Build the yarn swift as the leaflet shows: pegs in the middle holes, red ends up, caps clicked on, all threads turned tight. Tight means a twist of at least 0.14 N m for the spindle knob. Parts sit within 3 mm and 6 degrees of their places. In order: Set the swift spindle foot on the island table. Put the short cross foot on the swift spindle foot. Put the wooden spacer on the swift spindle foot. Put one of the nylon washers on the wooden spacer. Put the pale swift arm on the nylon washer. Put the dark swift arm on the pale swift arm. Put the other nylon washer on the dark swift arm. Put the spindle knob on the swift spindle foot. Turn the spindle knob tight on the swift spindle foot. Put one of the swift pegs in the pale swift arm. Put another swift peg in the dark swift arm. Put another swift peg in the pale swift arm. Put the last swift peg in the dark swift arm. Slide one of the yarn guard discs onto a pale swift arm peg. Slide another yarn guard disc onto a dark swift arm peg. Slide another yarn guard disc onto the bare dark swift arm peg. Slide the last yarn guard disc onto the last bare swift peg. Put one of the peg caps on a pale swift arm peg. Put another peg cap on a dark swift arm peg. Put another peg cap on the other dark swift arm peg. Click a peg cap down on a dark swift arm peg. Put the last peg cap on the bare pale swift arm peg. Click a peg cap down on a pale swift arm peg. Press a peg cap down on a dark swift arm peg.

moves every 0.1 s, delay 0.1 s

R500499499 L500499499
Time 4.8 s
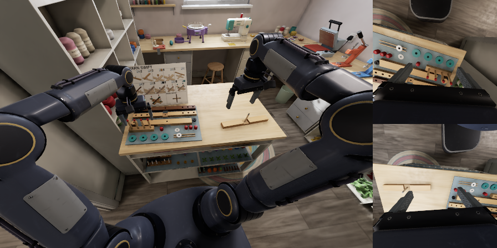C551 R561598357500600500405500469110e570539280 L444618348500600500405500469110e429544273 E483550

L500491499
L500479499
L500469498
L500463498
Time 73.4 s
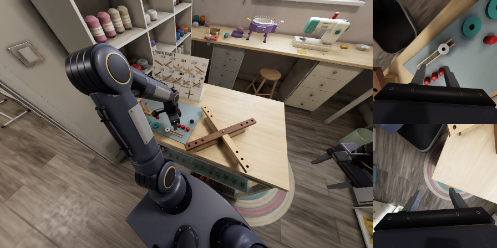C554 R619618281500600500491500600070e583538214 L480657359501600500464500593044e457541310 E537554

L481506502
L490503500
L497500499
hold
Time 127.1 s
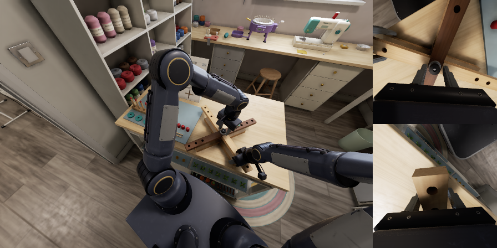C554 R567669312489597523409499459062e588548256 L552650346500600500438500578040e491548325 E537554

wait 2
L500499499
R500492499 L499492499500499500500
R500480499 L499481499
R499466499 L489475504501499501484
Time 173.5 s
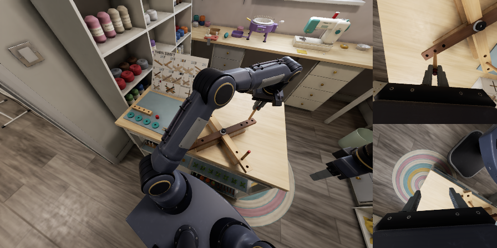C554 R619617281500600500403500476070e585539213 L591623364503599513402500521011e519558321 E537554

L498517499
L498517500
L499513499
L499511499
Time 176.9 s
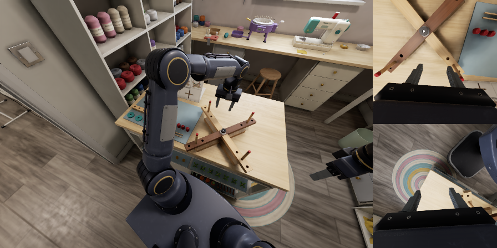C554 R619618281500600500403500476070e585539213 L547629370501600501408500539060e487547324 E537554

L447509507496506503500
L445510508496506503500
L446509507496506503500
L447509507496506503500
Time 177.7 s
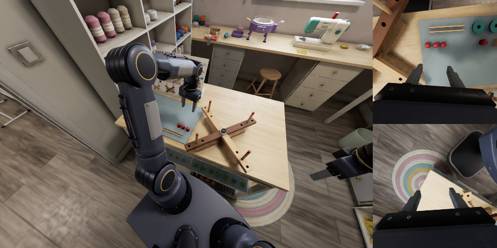C554 R619617281500600500403500476070e586539213 L500637376492599489417499555060e468545322 E537554

L446509507496506503500
L447509507496506503500
L446509508497506503500
L446509508497506503500
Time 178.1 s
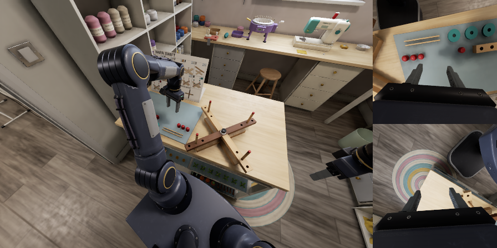C554 R619617281500600500403500476070e586539213 L476642379487598485422500563060e463546323 E537554

L447509507497506503500
L446510507496506503500
L447511508497506503500
L448513508498506504500
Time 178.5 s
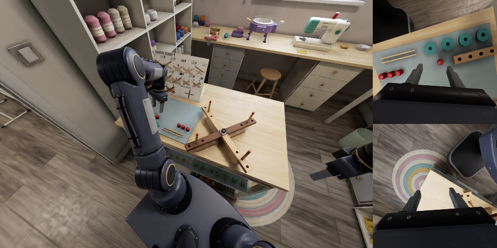C554 R619617281500600500403500476070e586539213 L453646383482596480429501570060e459549327 E537554

L447514507498506504500
L447514507497506504500
L447514508498506504500
L448514508498506504500
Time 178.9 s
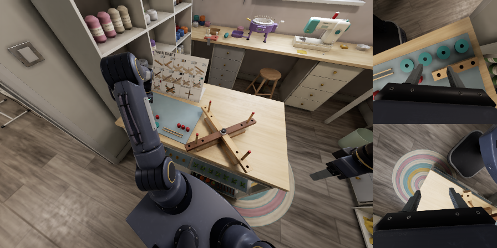C554 R619617281500600500403500476070e586539213 L429653386475594478435501576060e455555333 E537554

L453513506498505503500
L459511505498505503500
L468508504499504503500
L479505503500503502500
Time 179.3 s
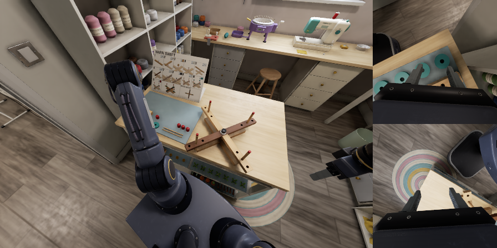C554 R619617281500600500403500476070e586539213 L409659389469592477442501581060e450564340 E537554

L490502501
hold
L500498499
hold
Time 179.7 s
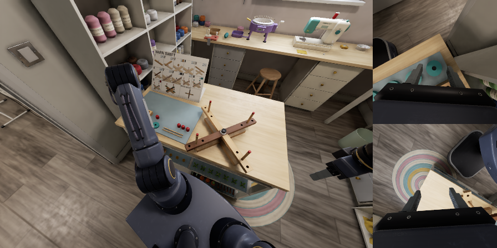C554 R619617281500600500403500476070e586539213 L403660390467592477444500583060e448566341 E537554

hold
hold
L501499498
L502499498
hold
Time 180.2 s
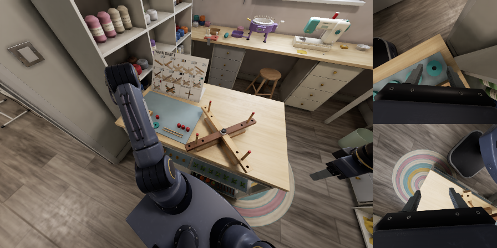C554 R619617281500600500403500476070e586539213 L403660390467592477444500583060e448566341 E537554

hold
hold
L501509499
L501518499
L500519499500499501500
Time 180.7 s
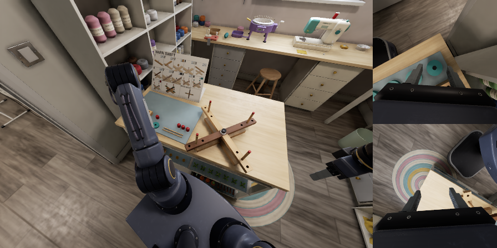C554 R619617281500600500403500476070e586539213 L403662390467592477444500583060e448566342 E537554

L500514499500499501460
L500508499500500500460
L500503499500500500460
hold
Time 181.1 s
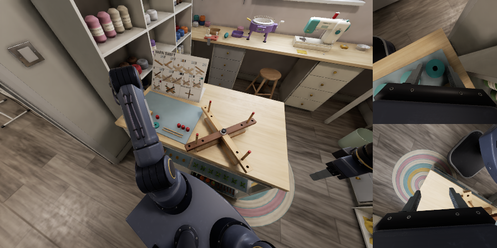C554 R619617281500600500403500476070e586539213 L403669390466591477443500582060e448570344 E537554

L500499499500500500460
L500499498500500500490
L500499498500500500490
L500499499500500500490
hold
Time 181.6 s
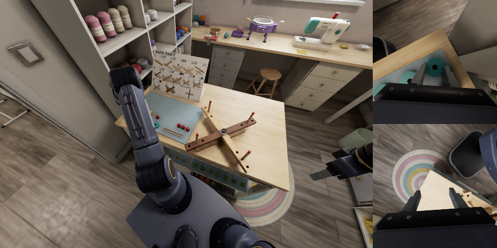C554 R619617281500600500403500476070e586539213 L403669390466591476443500582044e448570344 E537554

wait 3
L503486499
L509474498500498500500
L526471497500492500500
L542474496500487500500e512485492
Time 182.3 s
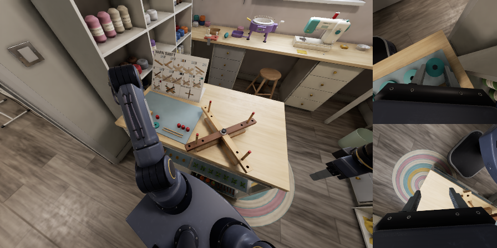C554 R619617281500600500403500476070e586539213 L404665390466591476443500582044e449567342 E537554

L550475496500485500500
L550477495500485500500
L549478496500486500500
L548479495499486499500
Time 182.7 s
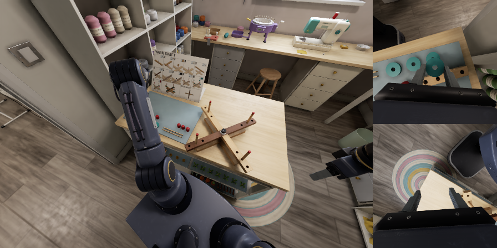C554 R619618281500600500403500476070e586539213 L425653389472591470426499568044e456561339 E537554

L550481495499485499500
L550484496500484500500
L553484496500484500500
L553484496500484499500
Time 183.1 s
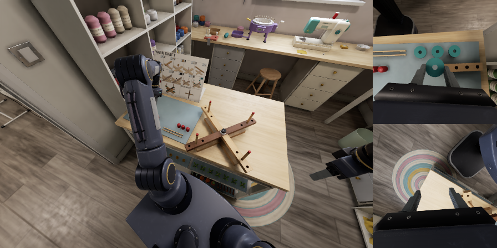C554 R619618281500600500403500476070e586539213 L447645387479591465413500549044e462557338 E537554

L554484496500484499500
L555484496500484500500
L555483496500483500500
L553483496500483499500
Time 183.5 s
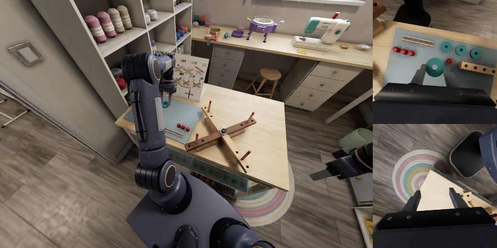C554 R619618281500600500403500476070e586539213 L471638387489591461404500527044e469556337 E537554

L553484496500484499500
L554484496500484500500
L554485496500484500500
L556486497500484500500
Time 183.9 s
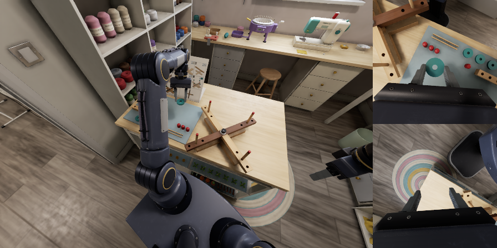C554 R619618281500600500403500476070e586539213 L495631386499591459400500502044e475555337 E537554

L554488497500484499500
L555489497500483499500
L549491497500485499500
L543494497500487500500
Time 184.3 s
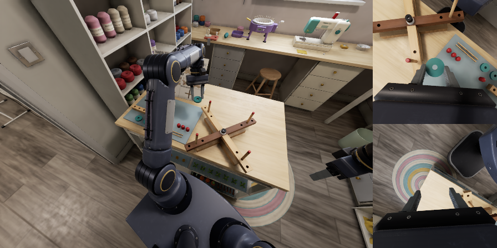C554 R619618281500600500403500476070e586539213 L519626385509591460403500477044e484556337 E537554

L532498498500490500500
L522499499500493499500
L510499499
L502499499
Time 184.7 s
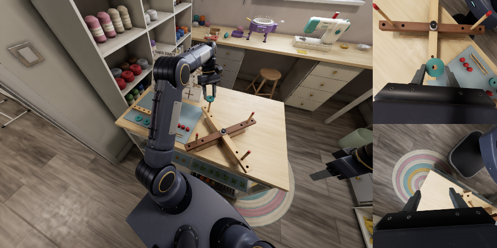C554 R619618281500600500403500476070e585539213 L533625385514591462407499464044e490558338 E537554

hold
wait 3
L498500499
hold
hold
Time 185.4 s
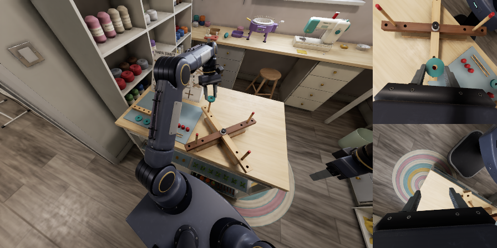C554 R619618281500600500403500476070e585539213 L535625385516591462407500462044e490558338 E537554

hold
L500505501
L500511503
L499512502
L499511500
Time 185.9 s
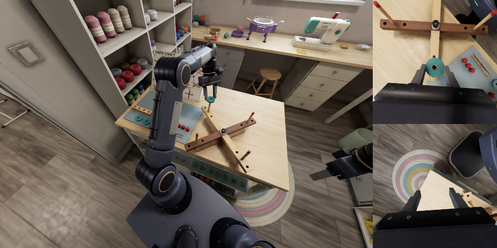C554 R619618281500600500403500476070e585539213 L535627385516591462407500462044e490559339 E537554

L499516499
L500523499
L500528499
L499531499
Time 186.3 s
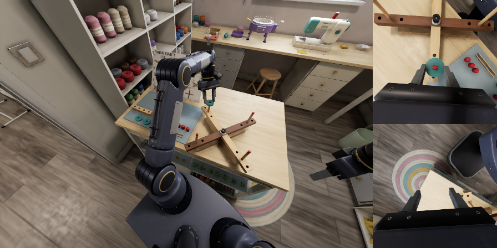C554 R619618281500600500403500476070e585539213 L534635386516591462407500462044e491561341 E537554

L499531499
L499527499
L500520499
L500513499501499500516
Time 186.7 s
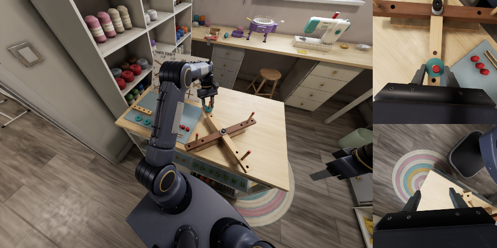C554 R619618281500600500403500476070e585539213 L534648386516591462407500462044e492565343 E537554

L499506499
L499501499500500500500
hold
hold
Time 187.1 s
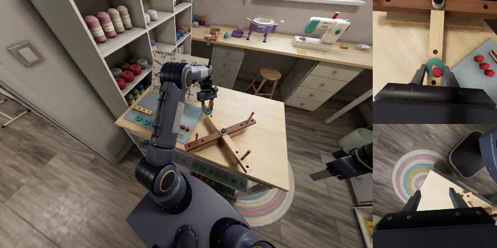C554 R619618281500600500403500476070e585539213 L534652386516591462408500462050e492566344 E537554

hold
hold
hold
L498486499
L497471499
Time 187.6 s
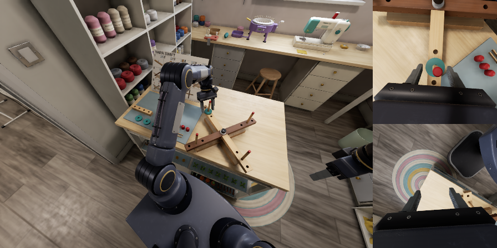C554 R619618281500600500403500476070e585539213 L534652386516591462408500462060e492566344 E537554

L492458499
L486453498
L478457497500498500500
L470467496500497500500
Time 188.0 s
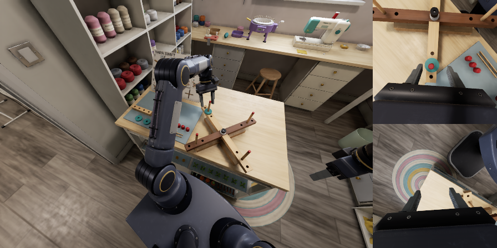C554 R619618281500600500403500476070e585539212 L532639386516591462408500462060e489560340 E537554

L460489496499496500500
L452508495499496500500
L450517495500496500500
L450518495500496501500
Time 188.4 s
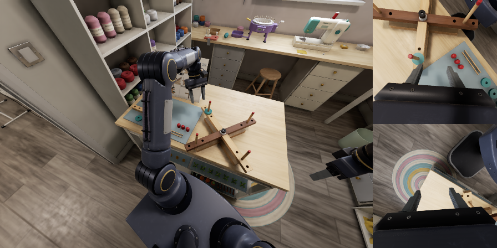C554 R619618281500600500403500476070e586539213 L515630384518591463410500456060e479553335 E537554

L451518495500496501500
L449518495500495500500
L450517495500495500500
L450517495500496500500
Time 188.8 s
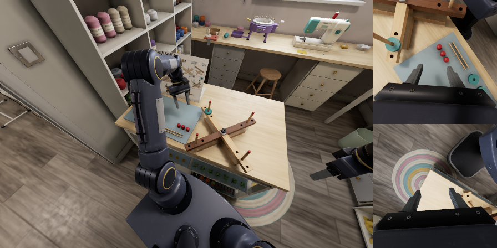C554 R619618281500600500403500476070e586539213 L493639381520591464413500450060e470552332 E537554

L451518495500496500500
L450518495500495501500
L449518495501495501500
L450517495501496500500
